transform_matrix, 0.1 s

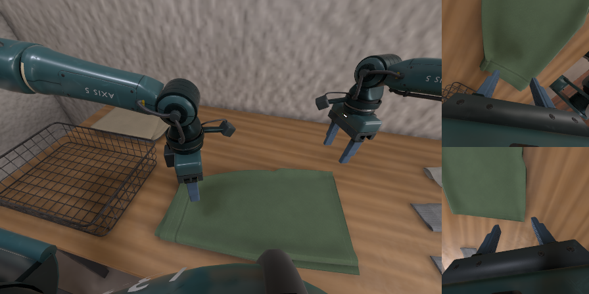R 554 -191 937, -7 1 -100, 93 36 -6, 65. L 357 148 931, -1 -2 -100, -92 -39 2, 65. Base. Head 14 43. Camera 110 20 1299, 71 18 -68, 25 -97 0
right matrix: -0.358 0.931 -0.072 0.554 0.933 0.360 0.009 -0.191 0.034 -0.063 -0.997 0.937; gripper: 0.065
left matrix: 0.394 -0.919 -0.011 0.357 -0.919 -0.393 -0.017 0.148 0.011 0.017 -1.000 0.931; gripper: 0.065
base: 0.000 0.000 0.000
head: 0.248 0.750

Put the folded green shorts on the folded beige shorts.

right matrix: -0.474 0.877 -0.077 0.553 0.879 0.476 0.007 -0.177 0.042 -0.065 -0.997 0.936; gripper: 0.068
left matrix: 0.517 -0.855 0.024 0.344 -0.855 -0.518 -0.016 0.125 0.026 -0.013 -1.000 0.931; gripper: 0.068
head: 0.247 0.753
